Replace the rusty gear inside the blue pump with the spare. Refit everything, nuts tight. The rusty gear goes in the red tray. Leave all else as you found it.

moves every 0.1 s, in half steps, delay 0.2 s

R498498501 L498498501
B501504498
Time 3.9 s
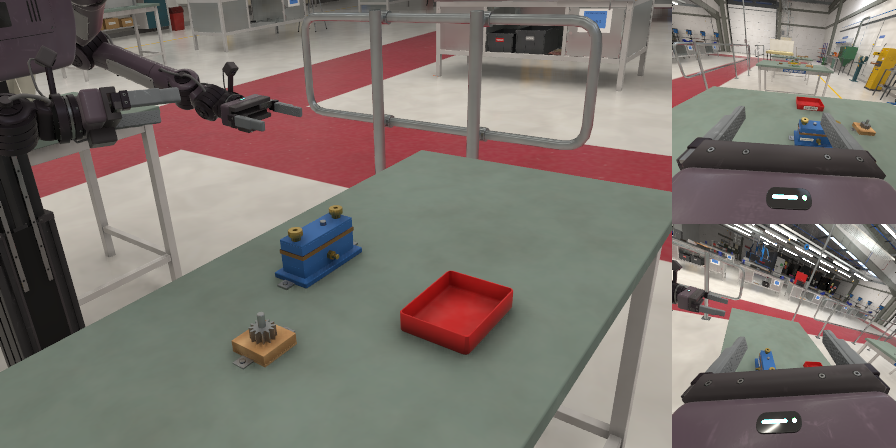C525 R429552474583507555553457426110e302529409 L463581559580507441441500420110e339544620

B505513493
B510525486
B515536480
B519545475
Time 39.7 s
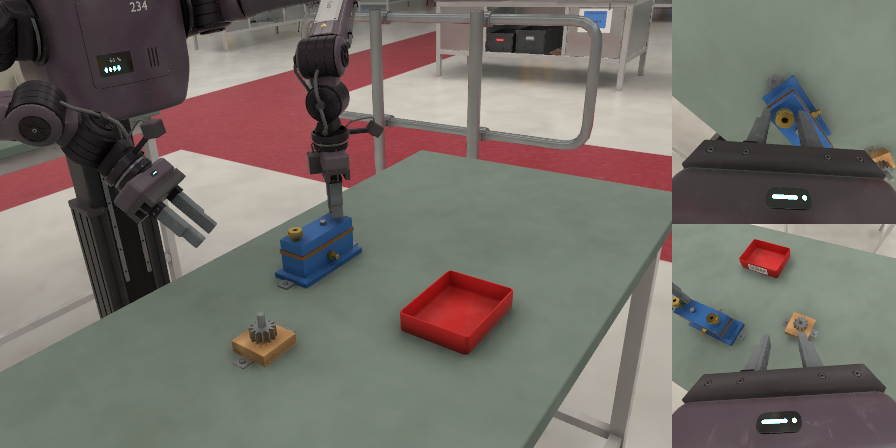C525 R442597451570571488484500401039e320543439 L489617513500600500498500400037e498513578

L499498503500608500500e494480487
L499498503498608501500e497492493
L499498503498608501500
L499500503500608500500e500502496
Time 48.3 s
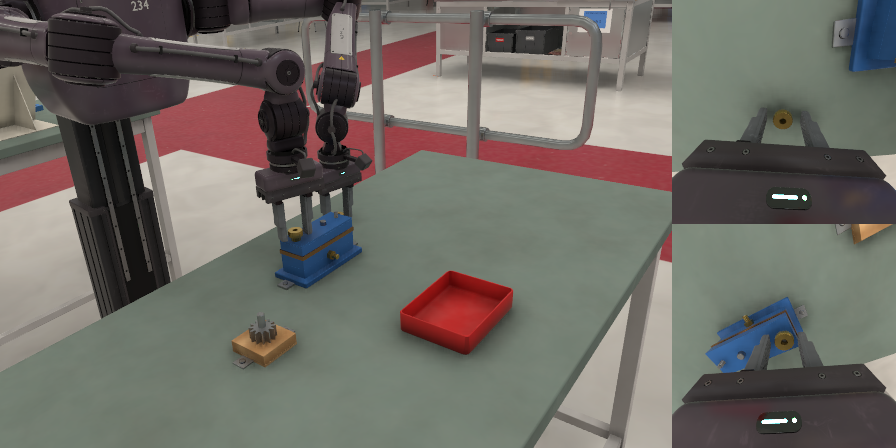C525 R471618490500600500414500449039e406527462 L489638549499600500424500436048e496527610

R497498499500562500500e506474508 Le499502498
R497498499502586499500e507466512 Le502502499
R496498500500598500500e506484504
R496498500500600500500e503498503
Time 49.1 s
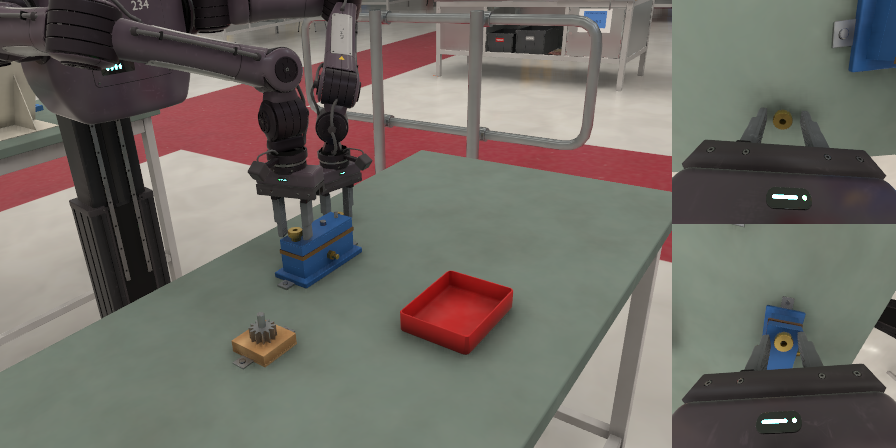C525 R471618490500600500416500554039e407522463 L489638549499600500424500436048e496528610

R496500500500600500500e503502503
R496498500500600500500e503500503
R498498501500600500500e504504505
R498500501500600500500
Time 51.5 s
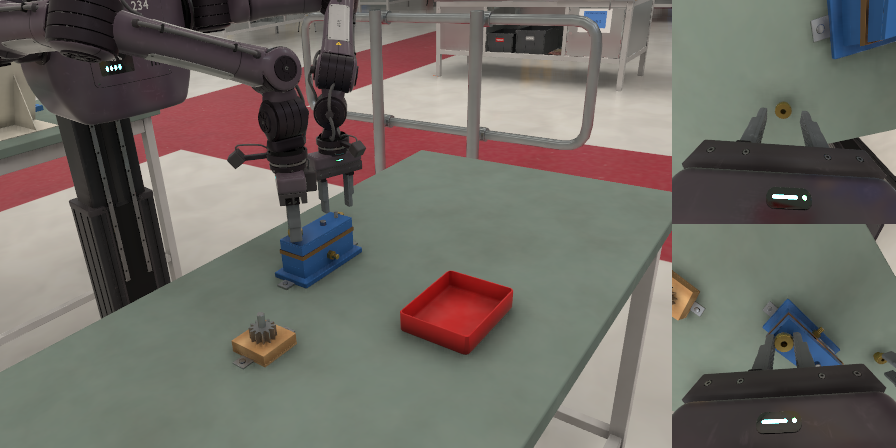C525 R471618490500600500464500593026e408516465 L489628549500600499412500453048e494523615

R496498502500392500500 L524456509469510490500
R496498502500392500500e506490513 L527456512469510490500
R496498502500392500500e502498505 L529456511468510488500
R496498502500392500500e501502502 L528454509468510488500
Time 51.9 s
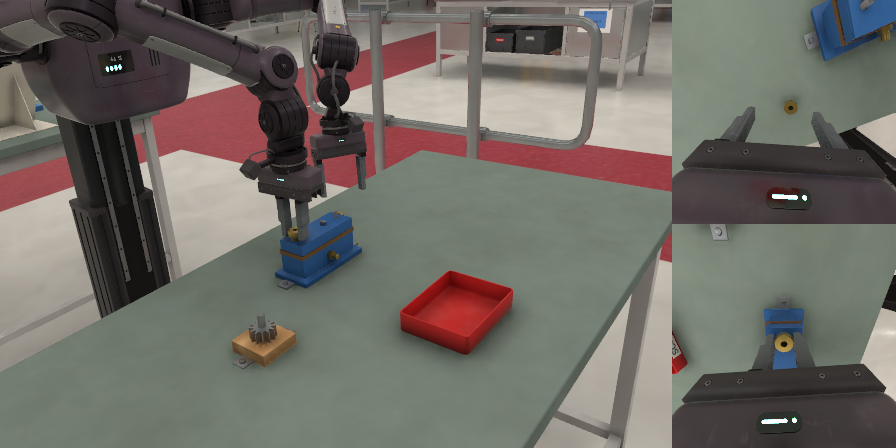C525 R471618490500600500407500537026e409510468 L494619551505598481408498462082e482525635

R496498502500392500500e504506505 L527454512468510488500
R496498502500392500500e502500504 L527452512468510488500
R496498502500392500500e502498505 L527452512467510489500
R495498502500392500500e503506503 L527454512469510490500
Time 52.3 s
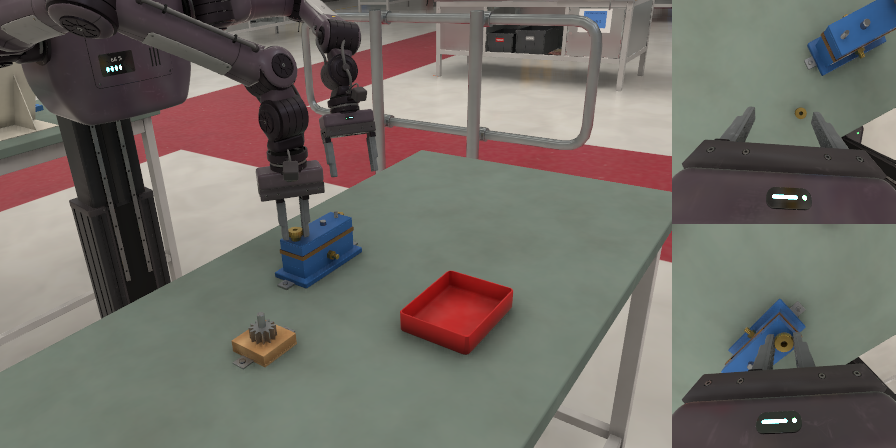C525 R471618490500600500414500448026e409510468 L502608553512588455404498471082e463530651

R495498502500392500500e502508499 L525456513471510489500
R495498502500392500500e503506503 L522458510474508490500
R494498501500392500500e502500504 L515468509479506492500
R494498501500392500500e502498505 L507480506487504495500
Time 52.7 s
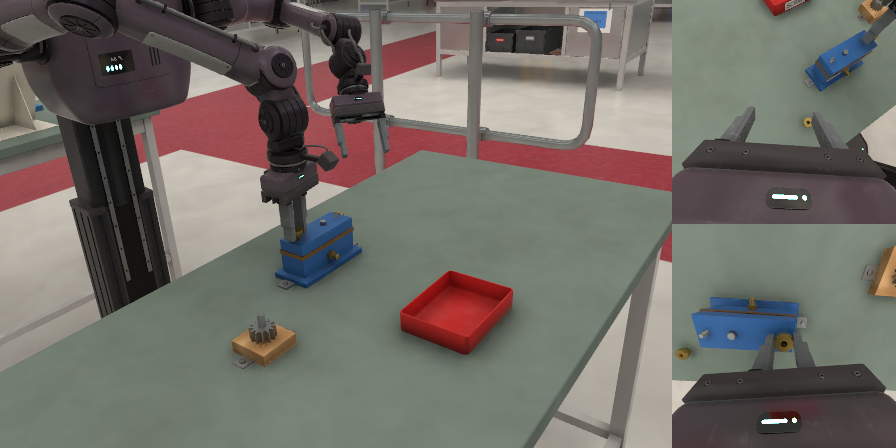C525 R471618490500600500469500405026e408510468 L507600556514577437403499477082e450534658

R494498501500392500500e505504507 L501492502
R496498500500392500500e504504505
R496498500500392500500e503506503 L497498499500500500500
R496498500500392500500e504506505
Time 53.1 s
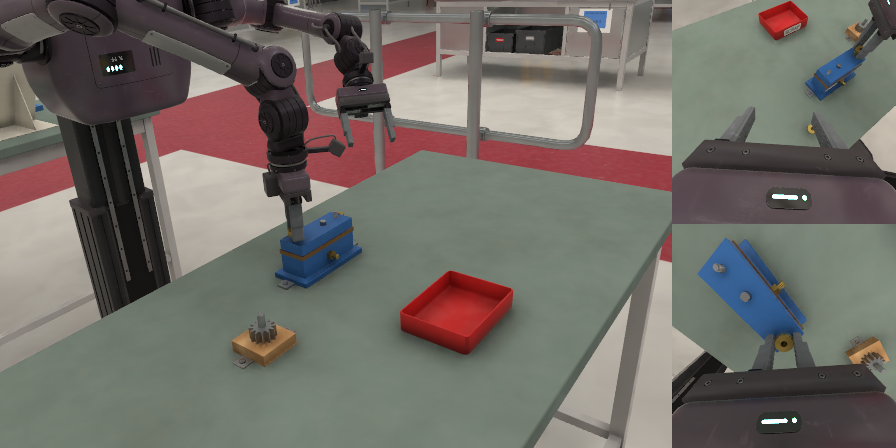C525 R471618490500600500549500413026e408510468 L510596557514571431402500480082e447535658

R496498500500392500500e502500504
R496498500500392500511e502500504
R496498500500392500500 L496498500
R496498500500400500500
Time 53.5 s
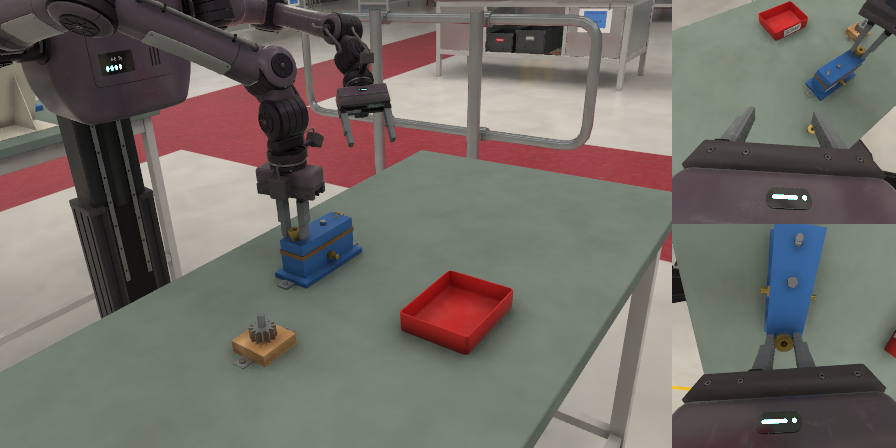C525 R471617490500600500599500486026e408510468 L510597557514571431402500480082e447535658

R496498500500438500500
R497498499499478498500
hold
hold
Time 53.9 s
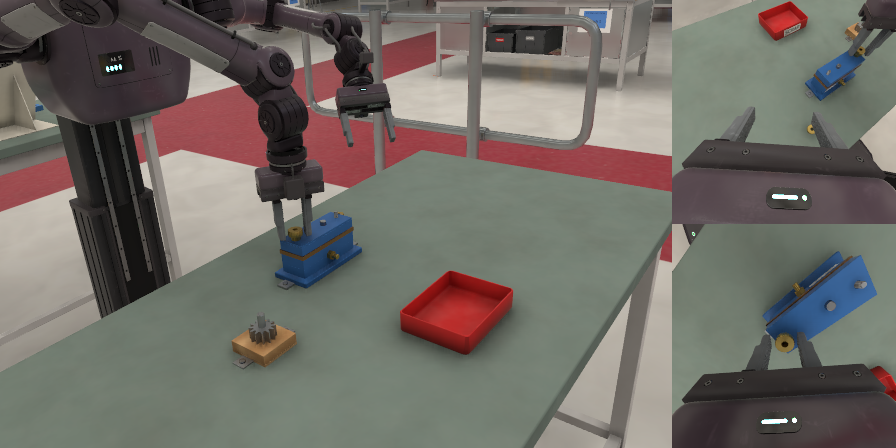C525 R471617490500600500594500534037e409506471 L509596557514571431402500480082e447535658

hold
hold
R496498502500546500500
R496498502500592500500
R497498499500606500500
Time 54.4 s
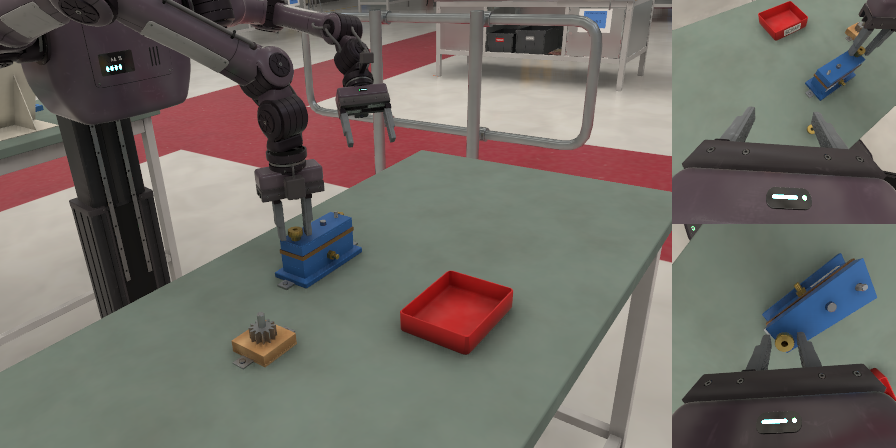C525 R471617490500600500598500521037e409507470 L510597557514571431402500480082e447535658

R497498499500608500500
R497500499500608500500
R497500499500608500500
R496498502500608500500
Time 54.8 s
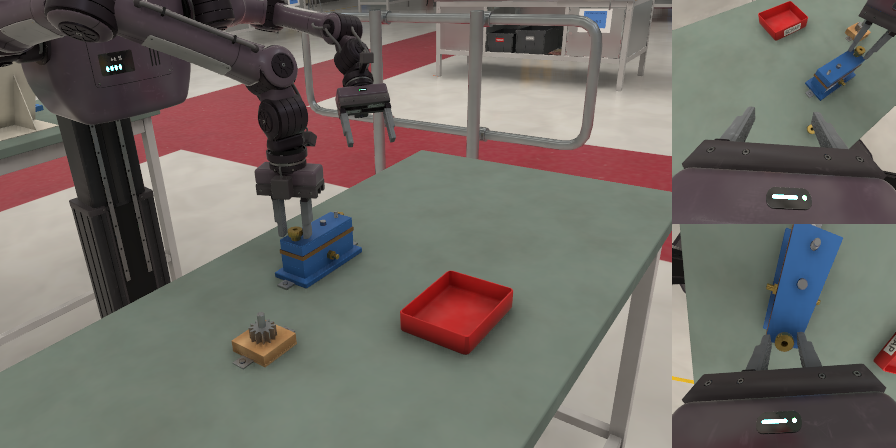C525 R471617490500600500587500452037e408515466 L510597557514571431402500480082e447535658

R496498502500608500500
R497498499500608500500e499524494
R497500499500606500500e502514499
R496500500500606500500e502506504
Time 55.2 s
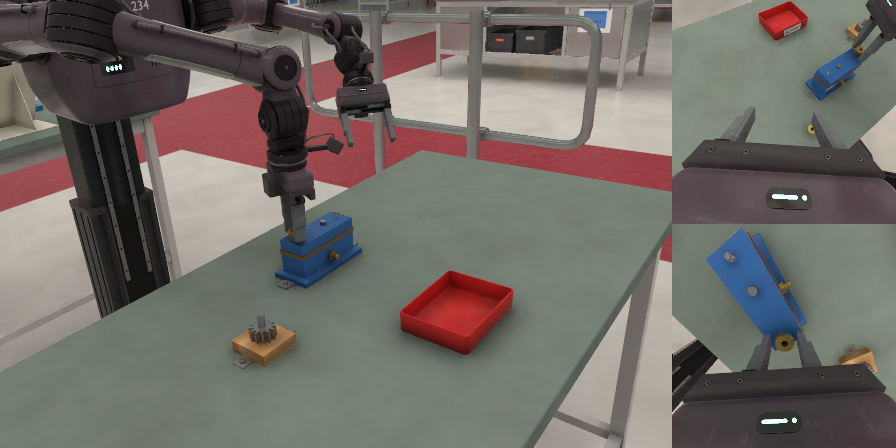C525 R471617490500600500524500403037e407521463 L510597557514571431402500480082e447535658

R496498502500608500500e503496503
R498496501500608500500e503500503
R498498501500608500500e503504503
R496500500500608500500e502500505
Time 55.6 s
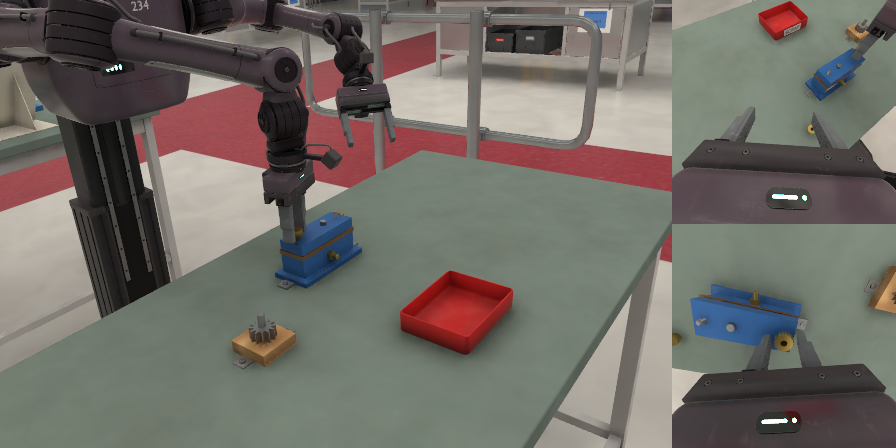C525 R471617490500600500438500422037e407521463 L510596557514571431402500480082e447535658

R497498499500608500500e503500507
R497498499500608500500e503500507
R496498500500608500500e503502503
R496500500500608500500e504506505 Le505506498
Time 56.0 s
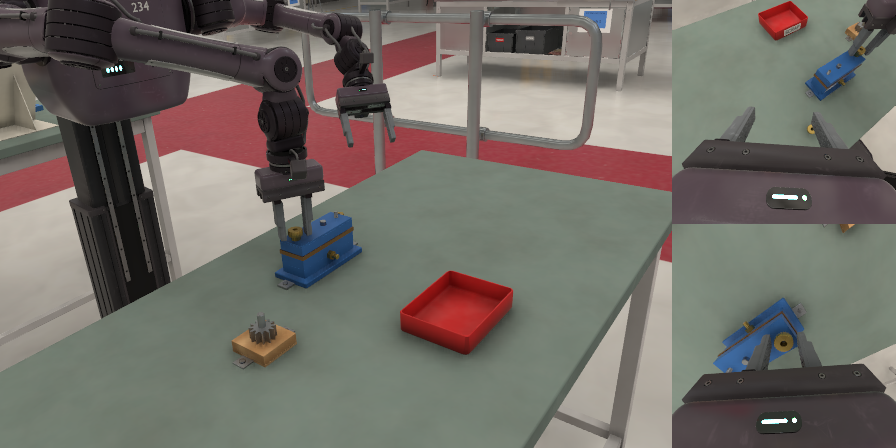C525 R471617490500600500402500482037e407521463 L510596557514571431402500480082e447535658

R497500499500608500500e504498505
R496498502500608500500e503500503
R498496501500608500500e503504503
R496500500500608500500e504498505
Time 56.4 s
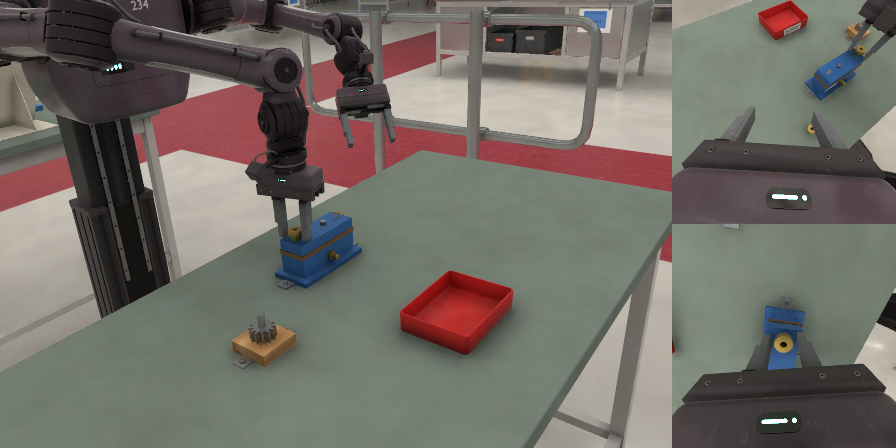C525 R471618490500600500420500559037e407521463 L510597557514571431402500480082e447535658

R497498499500608500500e504500505
R498498501500608500500e504504505
R496500500500608500463
R496496500500608500500
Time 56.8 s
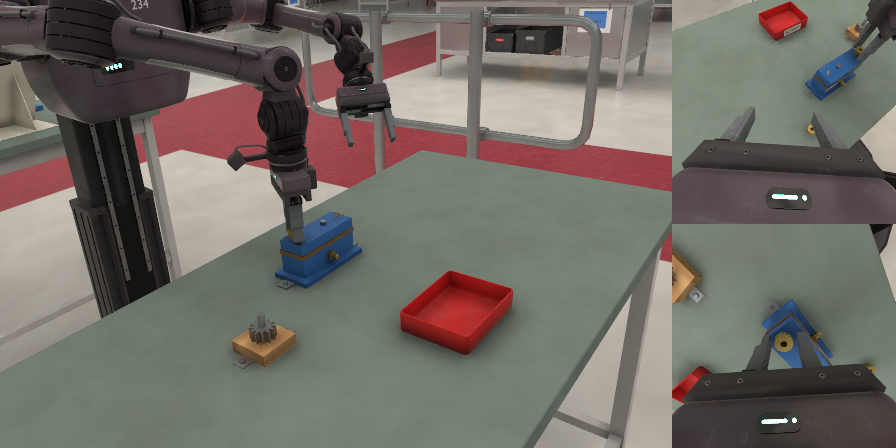C525 R471618490500600500499500600037e407522463 L510597557514571431402500480082e447536658

R496498500502594499500e498524496
R496500500500518500500
R496498502500436500500e509466516
R496498502500398500500
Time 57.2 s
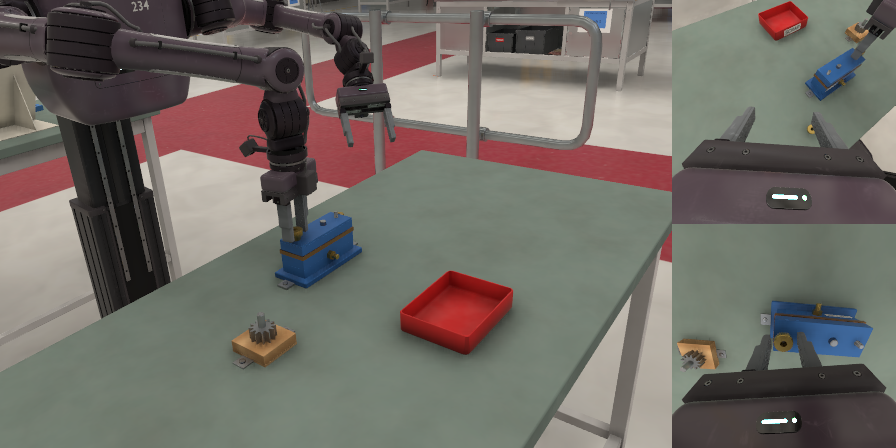C525 R471617490500600500555500584029e406525462 L510596557514571431402500480082e447536658

R496498502500392500500
R496498502500392500500
R496498502500392500500
R496498502500392500500e510470522
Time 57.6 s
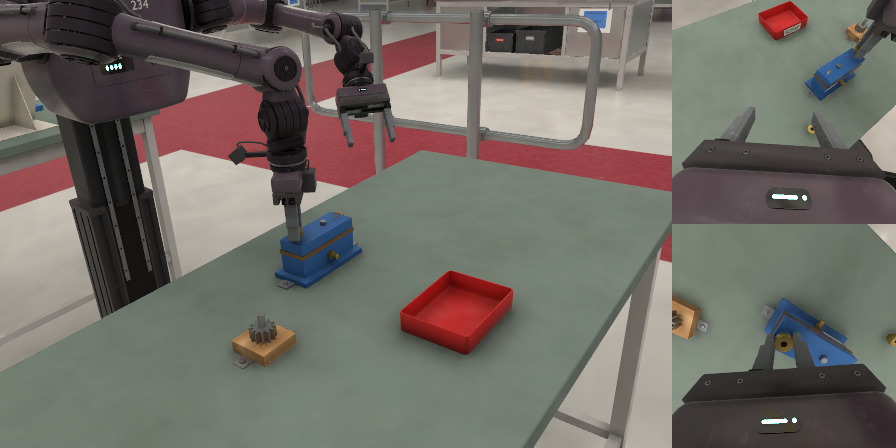C525 R471617490500600500484500599025e407517465 L510597557514571431402500480082e447535658

R496498502500390500500
R496498502500390500500
R496498502500392500500e505490511
R496498502500392500500e502500504
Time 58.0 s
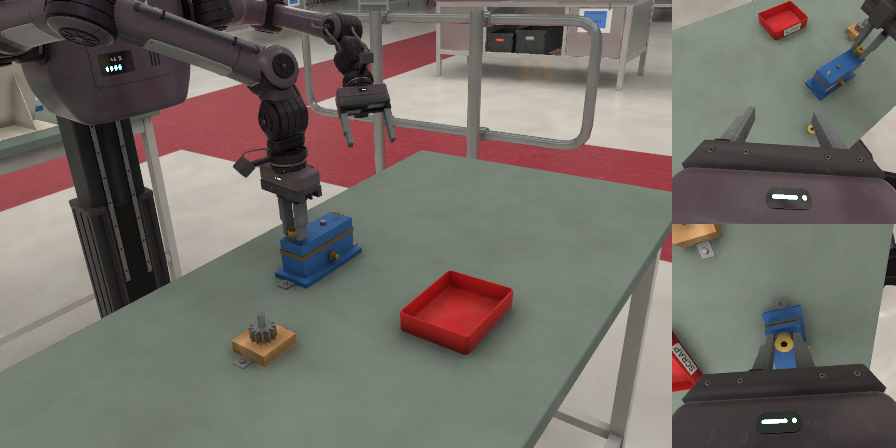C525 R471617490500600500417500555025e408511468 L510597557514571431402500480082e447536658

R496498502500392500500e502498505
R496498502500392500500e502498505
R496498502500392500500e502500504
R496498502500392500500e500502500
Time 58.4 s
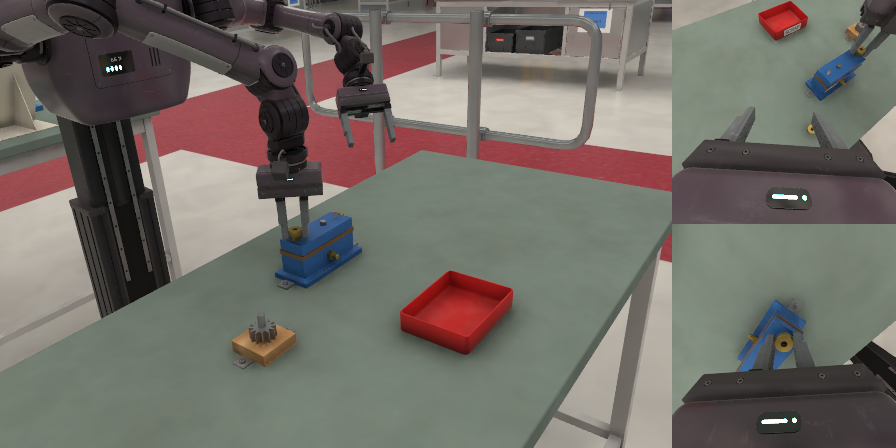C525 R471617490500600500406500467025e409510469 L510596557514571431402500480082e447536658

R496498502500392500500e503508501
R496498502500392500500e503506503
R496498502500392500500e502500504
R496498502500392500500e502500504
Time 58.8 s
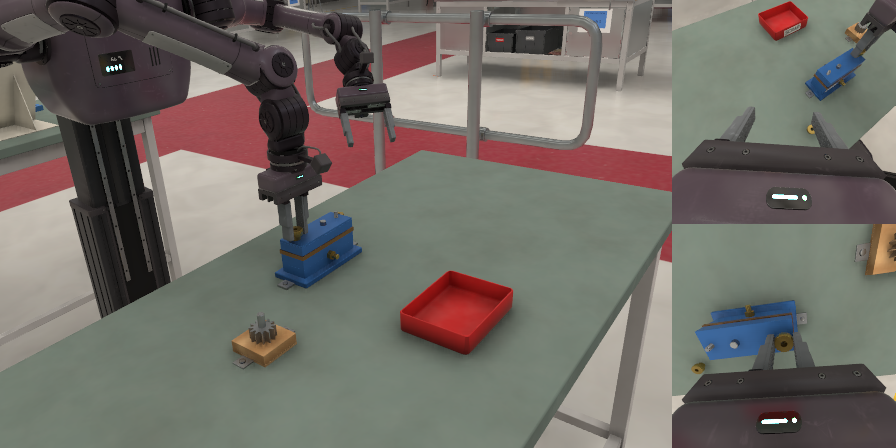C525 R471617490500600500451500413025e409510468 L510597557514571431402500480082e447535658

R496498500500392500500e501502502
R496498500500392500500e502500504
R496498500500392500500e501500502
R496498500500392500500e503506503
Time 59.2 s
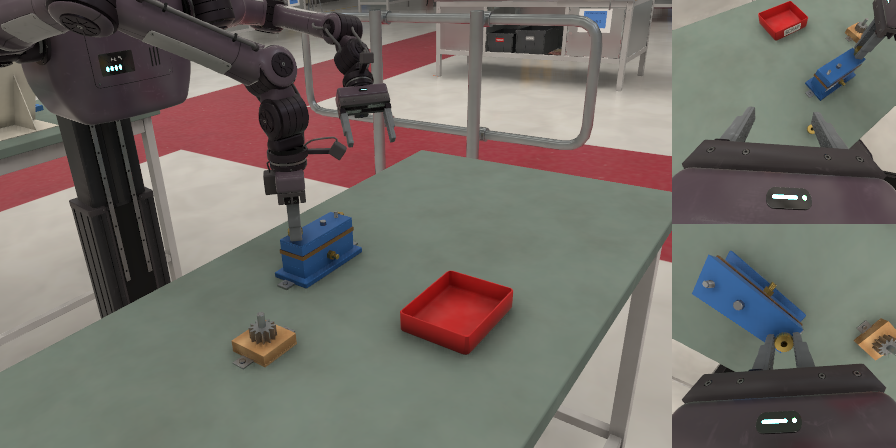C525 R471617490500600500530500405025e409510469 L510597557514571431402500480082e447536658

R496498500500392500500e503508501
R496498500500392500500e503506503
R496498500500392500512
R496498500500392500500
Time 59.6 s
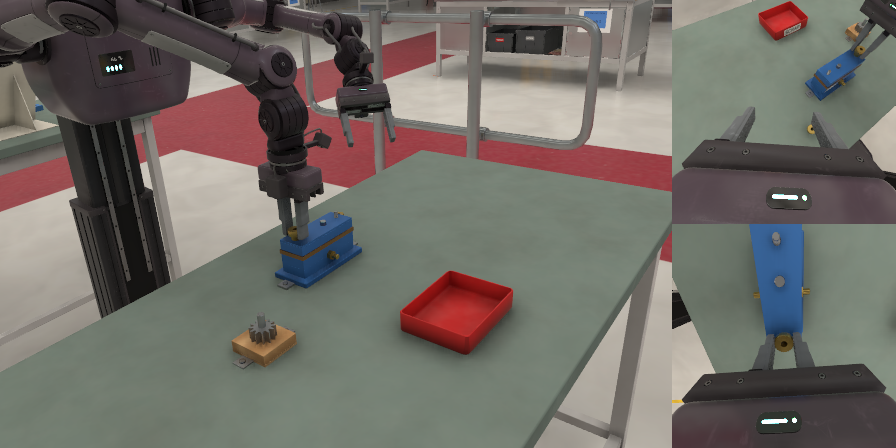C525 R471617490500600500590500457025e408510468 L510597557514571431402500480082e447536658

R496498500500400500500
R496498500500438500500
R496498500500478500500
hold
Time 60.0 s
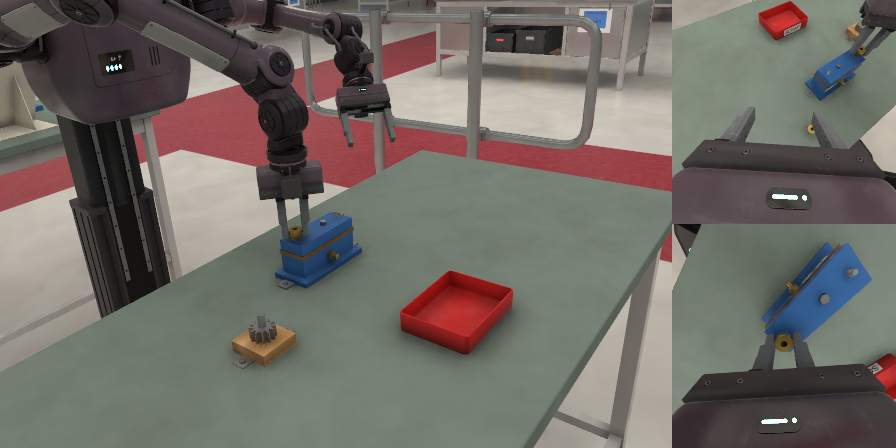C525 R471617490500600500595500530032e409505472 L510597557514571431402500480082e447535658

hold
hold
hold
R498498501500546500500
R498498501500592500500
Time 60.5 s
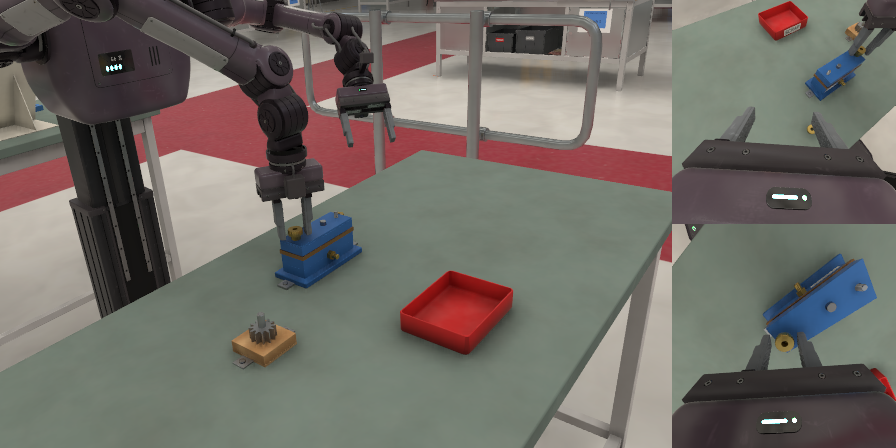C525 R471617490500600500594500534037e409505472 L510597557514571431402500480082e447535658

R497500499500606500500
R496500500500608500500
R496498500500608500500
R497498499500608500500
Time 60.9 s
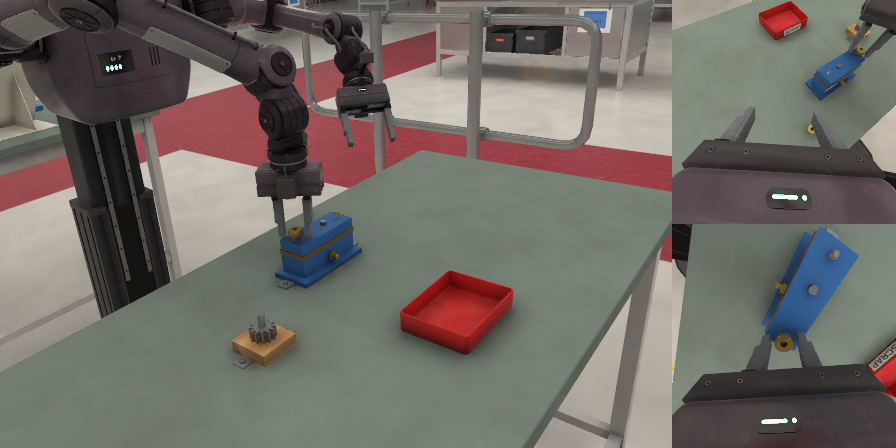C525 R471617490500600500596500471037e408511467 L510597557514571431402500480082e447535658

R497498499500608500500
R496500500500608500500
R496500500500608500500
R496498500500606500500e499520498
